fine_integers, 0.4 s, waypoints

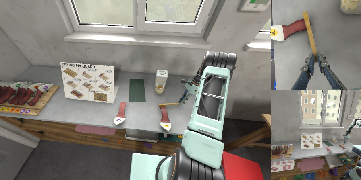R 530 -163 47, -24 29 -93, 97 14 -21, 12. Base. Head 6 49. Camera -2 143 761, 66 7 -75, 10 -99 0
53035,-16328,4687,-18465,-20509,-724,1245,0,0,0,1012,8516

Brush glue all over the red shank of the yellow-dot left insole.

53336,-19324,4763,-18520,-20550,-644,901,1,10,0,982,8502
